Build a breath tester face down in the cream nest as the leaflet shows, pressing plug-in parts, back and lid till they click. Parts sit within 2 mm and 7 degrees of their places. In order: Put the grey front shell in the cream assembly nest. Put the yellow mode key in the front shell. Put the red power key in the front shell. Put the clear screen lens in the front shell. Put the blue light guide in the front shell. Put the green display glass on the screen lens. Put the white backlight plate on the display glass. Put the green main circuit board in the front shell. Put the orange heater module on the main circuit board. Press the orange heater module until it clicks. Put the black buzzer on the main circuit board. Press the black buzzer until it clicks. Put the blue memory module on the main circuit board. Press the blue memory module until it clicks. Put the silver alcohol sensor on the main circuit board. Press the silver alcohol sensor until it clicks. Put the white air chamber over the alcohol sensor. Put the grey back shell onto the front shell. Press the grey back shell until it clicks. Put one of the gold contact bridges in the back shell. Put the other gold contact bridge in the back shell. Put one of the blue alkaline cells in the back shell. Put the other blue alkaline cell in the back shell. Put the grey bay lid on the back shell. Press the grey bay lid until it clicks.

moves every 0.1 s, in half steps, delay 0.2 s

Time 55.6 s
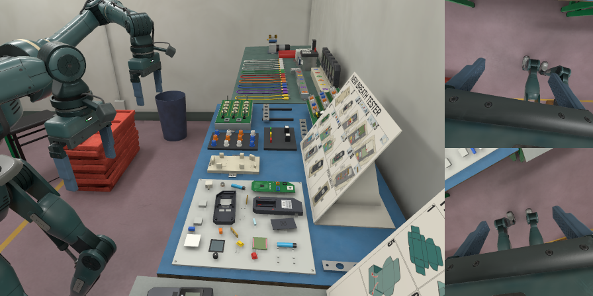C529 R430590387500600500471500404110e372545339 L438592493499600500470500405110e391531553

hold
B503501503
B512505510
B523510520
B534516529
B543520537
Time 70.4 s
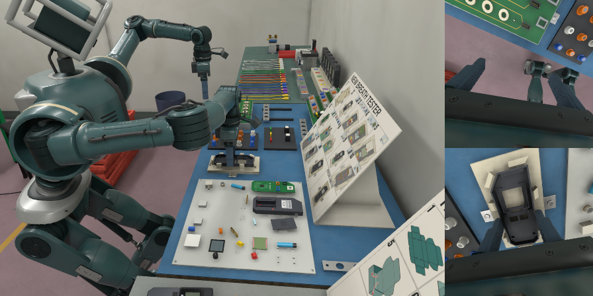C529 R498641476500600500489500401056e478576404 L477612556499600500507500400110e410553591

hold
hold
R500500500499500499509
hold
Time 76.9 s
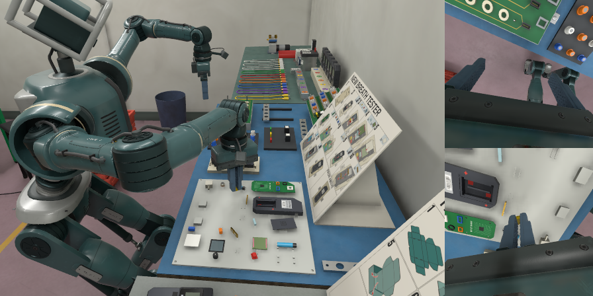C529 R501634432500600499406500465007e465571366 L477612556499600500507500400110e410553591

R494504619501534499500
R494506607501532499500
R496508592501528501500
R498510575500524500500
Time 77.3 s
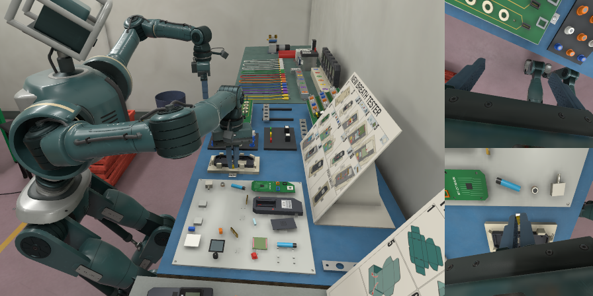C529 R499634459500600499400500490007e474570389 L477612556499600500507500400110e410553591

R500514551501518499500
R499520530501512499500
R500516511
R500508503
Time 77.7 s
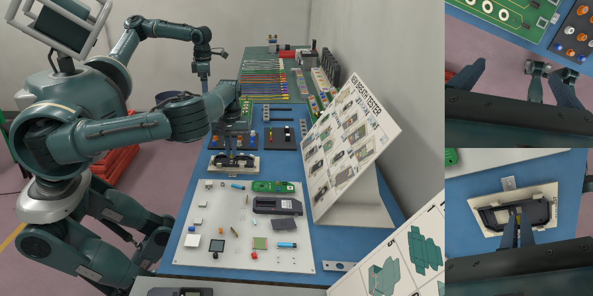C529 R498637476500600499400500509007e477571404 L477612556499600500507500400110e410553591

hold
hold
R500500500
hold
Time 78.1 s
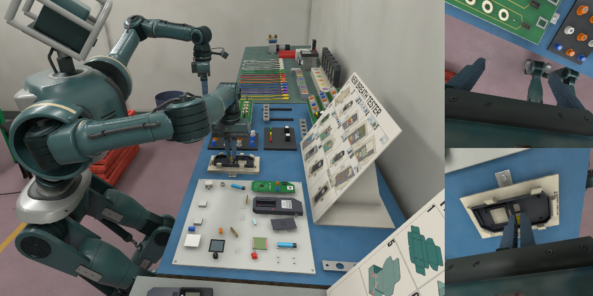C529 R498639478500600499401500511007e477572406 L477612556499600500507500400110e410553591

hold
R500506500
R500510500
R500510500
R500508500
R500508500
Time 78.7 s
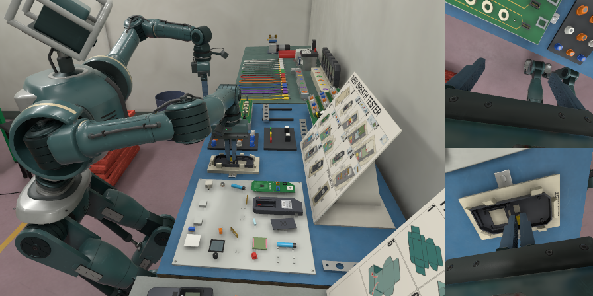C529 R498641478500600499401500511007e477573406 L477612556499600500507500400110e410553591

hold
hold
hold
R500502500500500500505
